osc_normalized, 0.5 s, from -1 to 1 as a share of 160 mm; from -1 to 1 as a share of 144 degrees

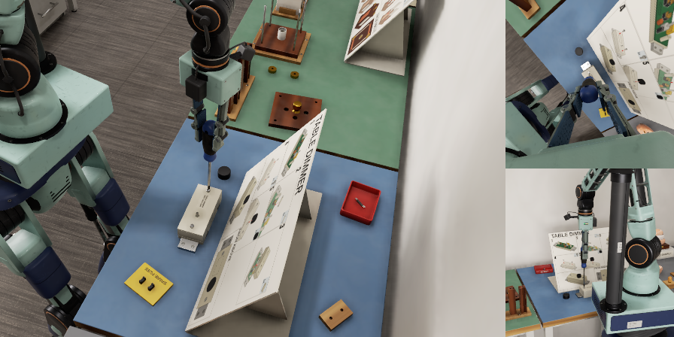R 372 135 1071, 0 -1 -100, 99 -12 0, 31. Base. Camera 710 -442 1750, -25 61 -76, 89 46 7

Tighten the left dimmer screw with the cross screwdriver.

[0.000, 0.006, -0.005, 0.004, 0.004, 0.416, 1.00, 0.000, 0.000, 0.000]
